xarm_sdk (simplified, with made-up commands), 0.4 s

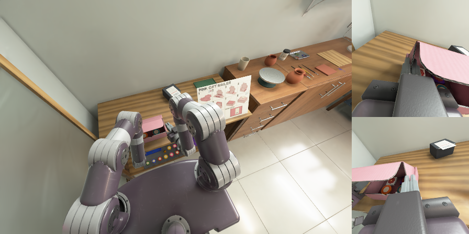R 428 -122 902, 94 22 -28, 20 -98 -8, 4. L 480 104 868, 98 5 -21, 6 -100 7, 6. Base. Head -20 56. Camera 8 -25 1635, 52 -19 -83, -34 -94 0
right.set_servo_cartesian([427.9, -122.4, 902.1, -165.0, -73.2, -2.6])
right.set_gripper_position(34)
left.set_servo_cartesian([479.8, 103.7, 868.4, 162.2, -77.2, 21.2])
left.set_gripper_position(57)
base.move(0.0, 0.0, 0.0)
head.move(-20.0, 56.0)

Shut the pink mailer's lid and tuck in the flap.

right.set_servo_cartesian([421.7, -81.4, 971.0, -147.2, -69.7, 0.2])
right.set_gripper_position(0)
left.set_servo_cartesian([479.9, 102.8, 865.6, 162.6, -75.7, 20.7])
left.set_gripper_position(4)
base.move(-0.1, -0.1, 0.0)
head.move(-19.9, 56.0)
